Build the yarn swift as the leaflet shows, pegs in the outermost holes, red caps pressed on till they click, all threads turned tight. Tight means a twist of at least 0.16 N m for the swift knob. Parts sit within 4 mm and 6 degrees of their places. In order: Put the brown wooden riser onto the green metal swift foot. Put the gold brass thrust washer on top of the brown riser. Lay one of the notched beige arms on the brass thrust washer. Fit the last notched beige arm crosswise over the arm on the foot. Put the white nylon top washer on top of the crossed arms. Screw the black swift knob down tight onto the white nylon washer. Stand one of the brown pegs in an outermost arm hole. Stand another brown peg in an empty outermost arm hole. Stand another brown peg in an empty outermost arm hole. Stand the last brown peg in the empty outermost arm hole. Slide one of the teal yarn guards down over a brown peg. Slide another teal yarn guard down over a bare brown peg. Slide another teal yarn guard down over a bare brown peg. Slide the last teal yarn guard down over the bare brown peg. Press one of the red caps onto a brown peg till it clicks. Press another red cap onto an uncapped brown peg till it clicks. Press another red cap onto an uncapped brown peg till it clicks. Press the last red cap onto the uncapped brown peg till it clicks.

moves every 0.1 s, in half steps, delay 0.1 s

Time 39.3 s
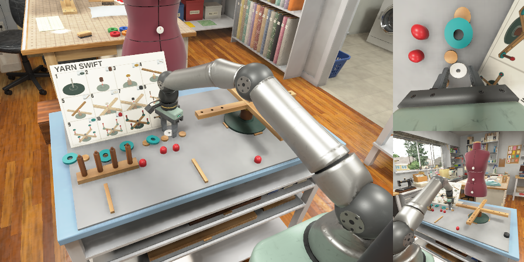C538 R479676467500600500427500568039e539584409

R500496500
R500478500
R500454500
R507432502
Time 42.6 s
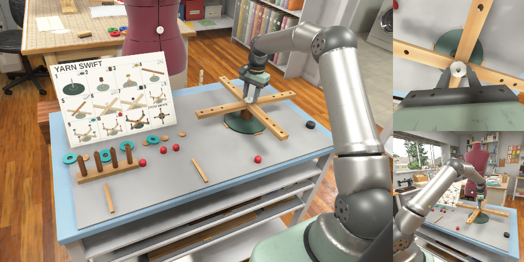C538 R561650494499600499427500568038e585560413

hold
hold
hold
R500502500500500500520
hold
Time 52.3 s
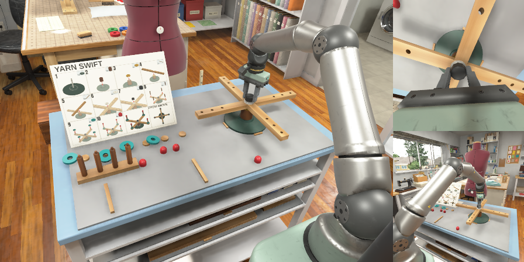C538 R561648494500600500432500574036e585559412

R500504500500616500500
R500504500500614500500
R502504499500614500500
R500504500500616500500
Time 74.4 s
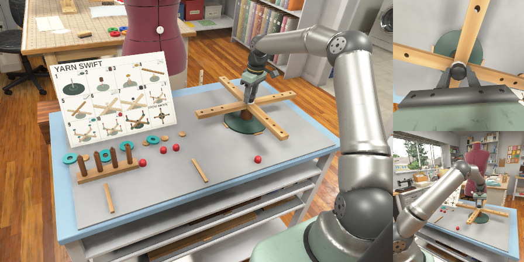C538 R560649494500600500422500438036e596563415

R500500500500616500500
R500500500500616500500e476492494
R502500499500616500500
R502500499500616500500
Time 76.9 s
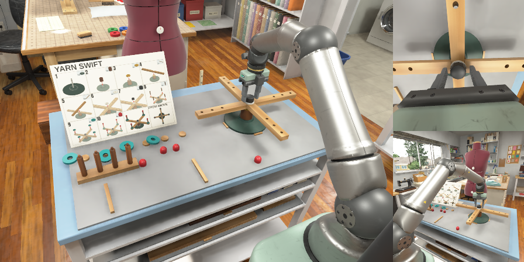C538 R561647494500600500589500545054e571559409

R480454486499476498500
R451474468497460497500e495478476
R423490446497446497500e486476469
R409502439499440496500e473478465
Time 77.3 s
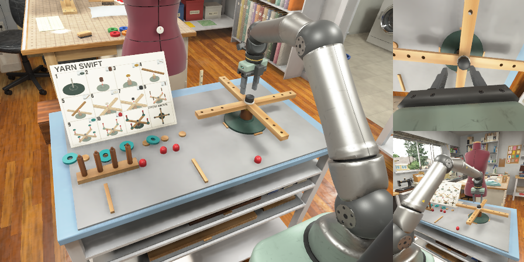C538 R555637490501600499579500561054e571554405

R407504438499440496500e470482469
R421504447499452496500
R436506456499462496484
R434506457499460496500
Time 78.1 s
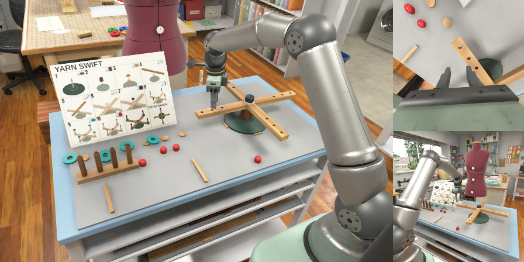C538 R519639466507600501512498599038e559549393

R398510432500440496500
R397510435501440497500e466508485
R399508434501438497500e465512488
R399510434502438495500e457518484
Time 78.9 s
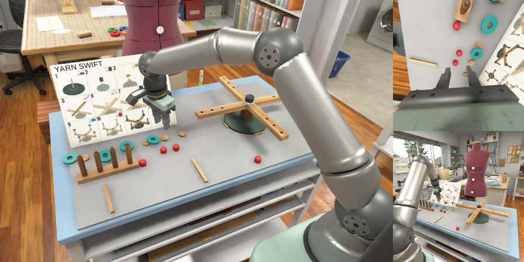C538 R473644436509599512425499566038e540555385

R403510439504442499500
R423508451502454499500
R446504465502468499500
R472502483502484499500
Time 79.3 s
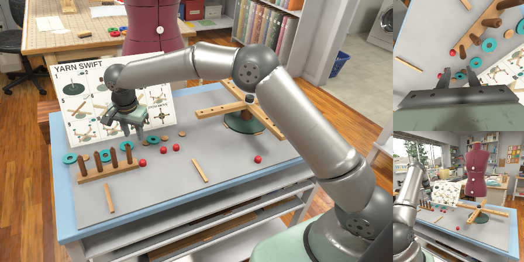C538 R452646423505599516404500529038e530562381

R491500495500496500500
hold
R503500501
R502506499
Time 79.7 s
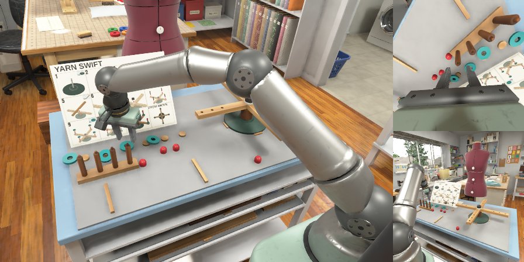C538 R448646421504598517402500522038e528564380

R500530500
R500554500
R500564500
R503556501
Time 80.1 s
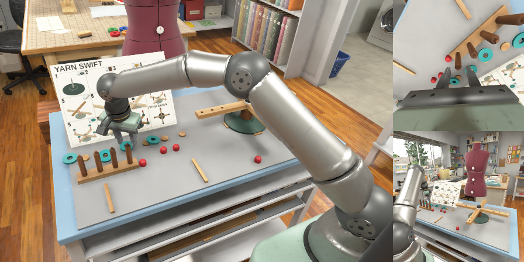C538 R448652420504598517402500522038e527565381

R502540499e496516512
R500522500498502501462e500510511
hold
R499502498500500500500
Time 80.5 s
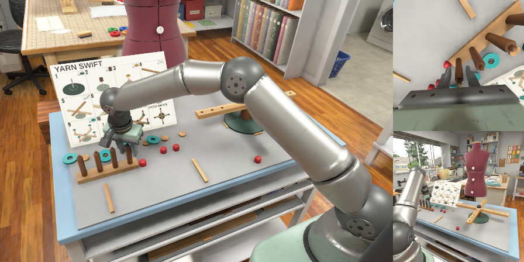C538 R449661421504599517403500523020e525569383

hold
R500496500
R500472500
R500446500
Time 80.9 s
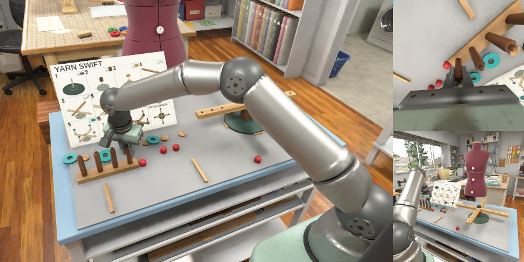C538 R449661421504599517403500523017e525569383

R508436503
R522438513
R554444533
R584450551
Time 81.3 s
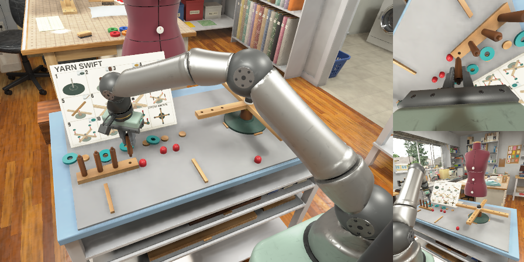C538 R451648422504599517403500523017e529563382

R601460561
R607470563e576452518
R609478565e575458516
R612482566e569464512
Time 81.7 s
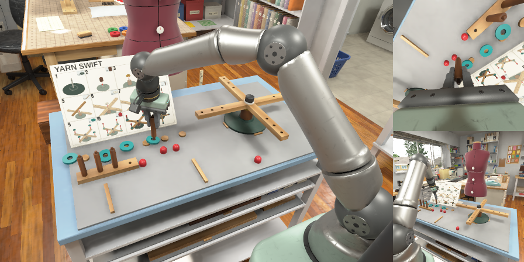C538 R472639434504599517403500523017e545551385

R611484564e566470509
R610484566
R610484566
R611484564
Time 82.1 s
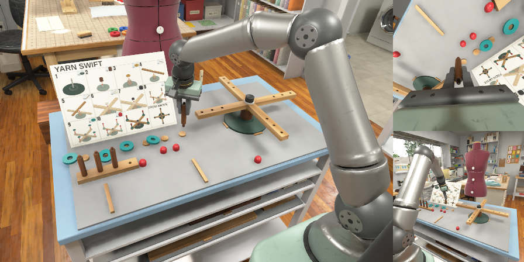C538 R497635449504599517403500523017e560544387

R611484564
R610482566
R610484566
R610484566
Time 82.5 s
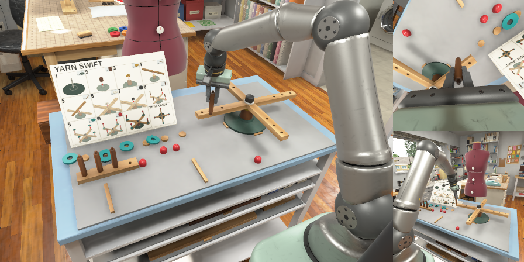C538 R522632464504599517403500523017e572540388

R610482566
R612484566e549506521
R611484564
R612484566
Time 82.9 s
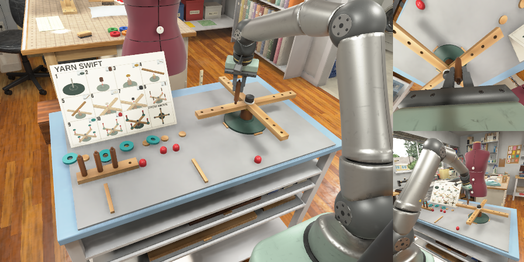C538 R546628478504599517403500523017e582541392

R609484565
R610484566
R610486566
R610488566
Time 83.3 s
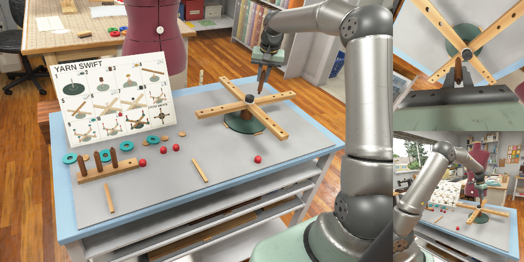C538 R571624493504599516403500523017e591545398

R612492566
R612502566
R604524562
R592542554
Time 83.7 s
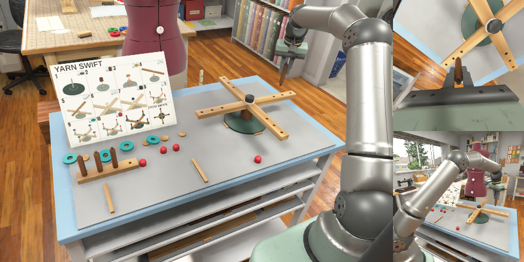C538 R599624509504599516403500523017e602558411

R561554536e533550534
R528554517
R509532505
hold
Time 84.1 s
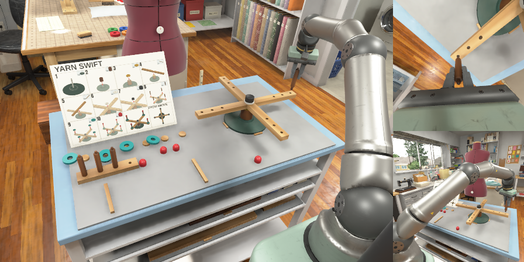C538 R611634516504599516403500523017e607566416

hold
R498500501
R498502501
R498506501
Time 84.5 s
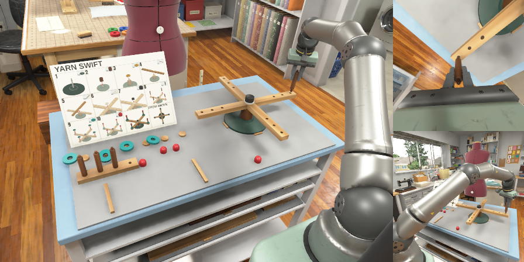C538 R611635516504599517403500523017e607566417

R499510503
R499510503
R500506500
R499504498
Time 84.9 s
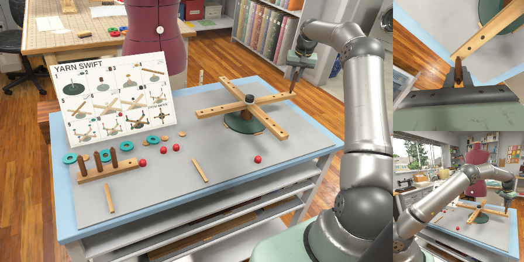C538 R611637517504599517403500523017e607567417

hold
R500502500
R503502501
R500502500
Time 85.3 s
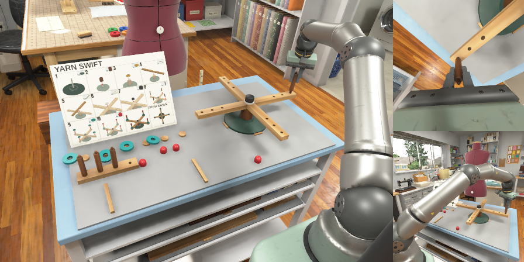C538 R611637516504599517403500523017e607567417

hold
R497506499
R500512500
R500514500
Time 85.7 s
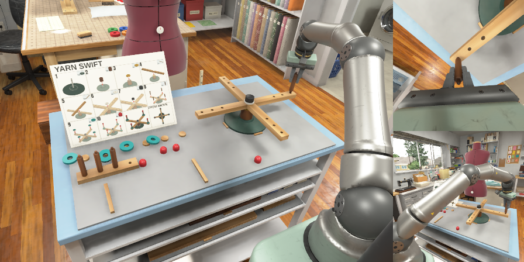C538 R611638516504599517403500523017e607567417

R500514500
hold
hold
hold
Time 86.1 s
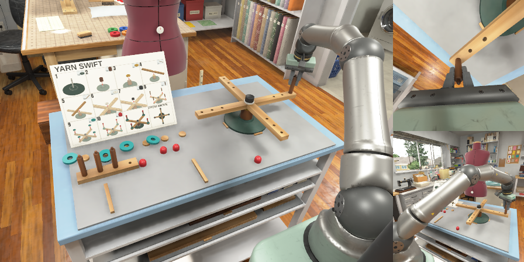C538 R611641516504599517403500523017e607567417

hold
R500500500500500500517
hold
hold
hold
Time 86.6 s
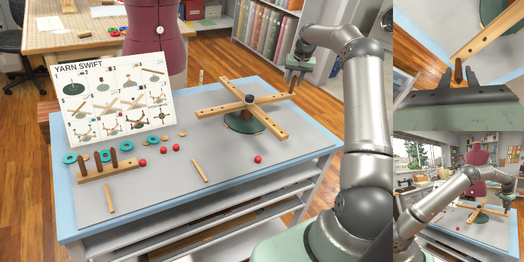C538 R611641516504599517403500523034e607567417

R500496500
R500470500
R500444500
R497434497
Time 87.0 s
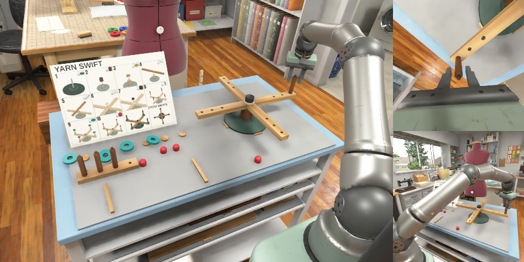C538 R611636516504599517403500523034e607567417

R489440494500498500500
R461462477500496500500
R428486459500494500500
R406500447500494500500
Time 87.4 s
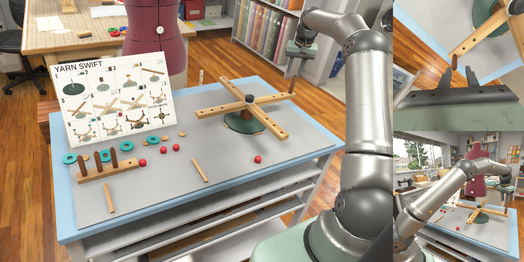C538 R604626513503598517402500521034e605562414

R394508438500492500500
R391512435500492500500
R391512435500494500504e466462462
R392512437500494500500e467470466
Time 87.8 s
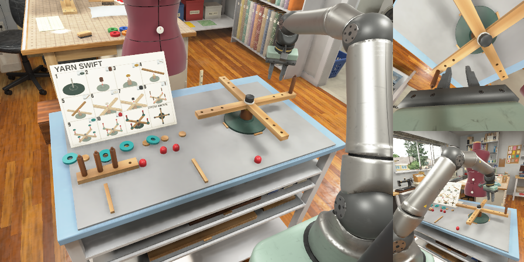C538 R581628499503598518401500515034e596549404

R393514437498492501500
R391514435498492501500
R392514437500494500500
R392514437500494500500
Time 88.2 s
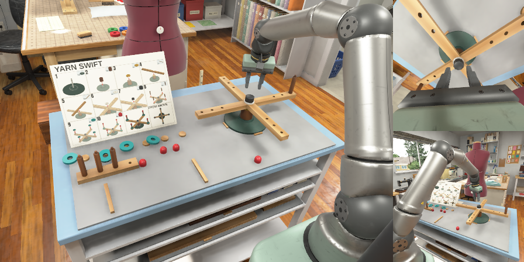C538 R556631485502598517400500510038e588543396

R392514437498492501500
R392512437500492500500
R392514437500494500500
R392514437498494501500e462502491
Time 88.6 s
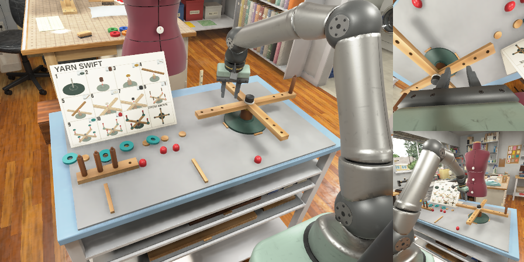C538 R532634471501598518400500504038e579541391

R392514437498492501500e461506494
R392514437500492500500e454508492
R391514435500492500500e450510494
R392514437500492500500e448514494
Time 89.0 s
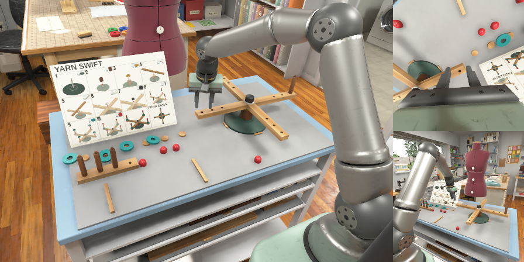C538 R508637457500598517400500499038e569542389

R392514437500494500500
R392514437501494502500
R392514437501492502500
R392514437500492500500
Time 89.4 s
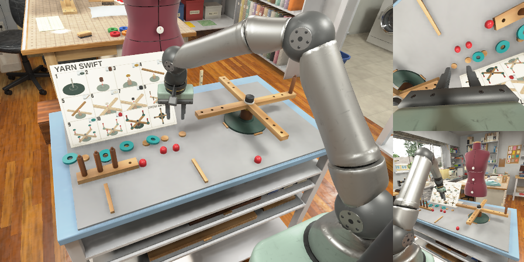C538 R483640443499598518400500494038e556546388

R391514435500494500500
R392514437500494500500
R392512437501492502500
R394514438499492503500e433554488
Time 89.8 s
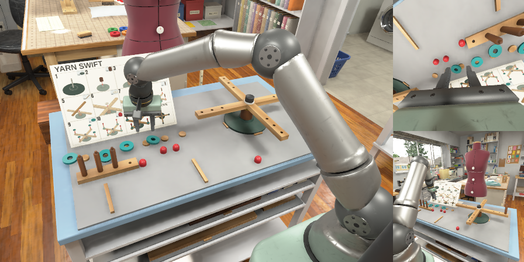C538 R459643428498598517401501488038e541554385

R399512441500494500500e434560485
R420512454500496500500
R441508465501496502500
R470502484
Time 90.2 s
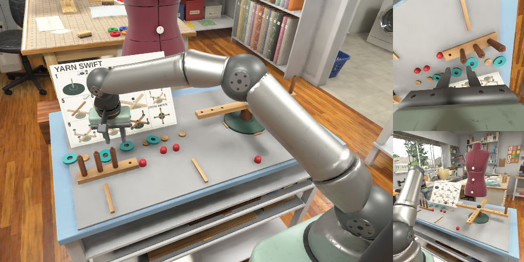C538 R439646417498599517401500484038e526567381

hold
hold
hold
hold
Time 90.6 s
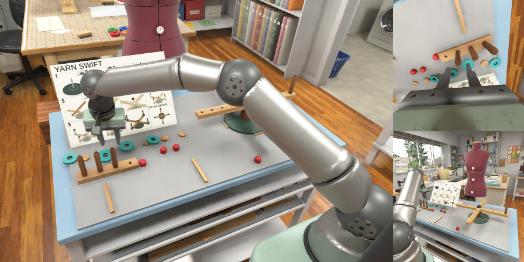C538 R437646415497598517401500484038e523569380

R500530500
R500560500
R500568500
R500554500500498500500
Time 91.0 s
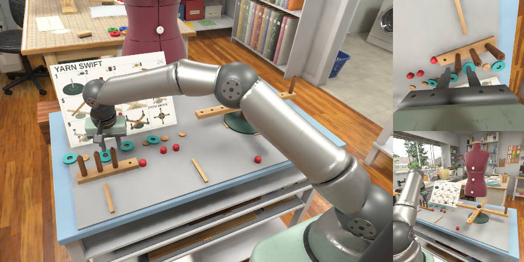C538 R437654415497598517401500484038e522571381

R502538499
R500522500498500501462
R500508500
R500504500500500500500
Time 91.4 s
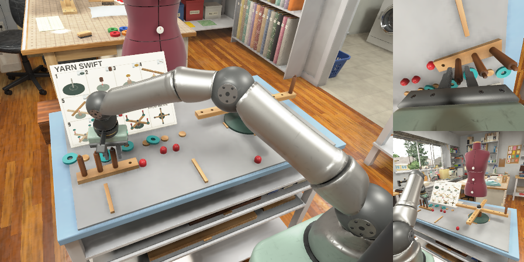C538 R437661415497599516401500483017e521574382

R500502500
R500496500
R500474500
R503448501
